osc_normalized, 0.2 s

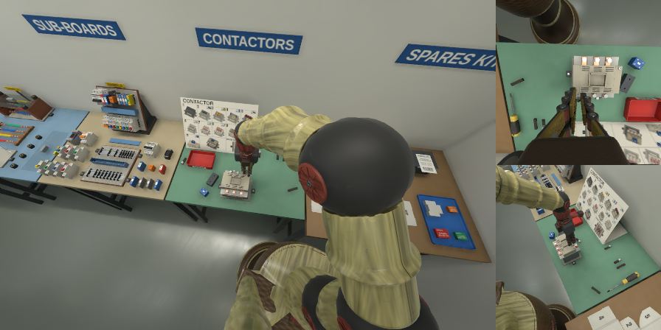R 366 387 189, 0 0 -100, -36 93 0, 8. Camera 33 224 933, 43 20 -88, 43 -90 0

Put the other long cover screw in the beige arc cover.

[0.009, -0.028, -0.047, 0.001, 0.000, 0.107, 0.90]
